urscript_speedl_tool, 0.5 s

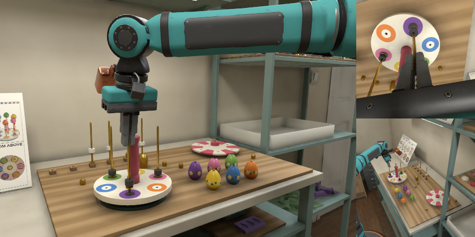R -113 142 583, -10 98 15, -84 0 -54, 5. Base. Camera 318, 0 16 99, 100 -1 0

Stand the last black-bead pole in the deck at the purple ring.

speedl(in_tool([0.003, -0.001, 0.020, 0.00, 0.00, 0.00]), a=5)
rq_move(255)
set_base([0.000, 0.000, 0.000])
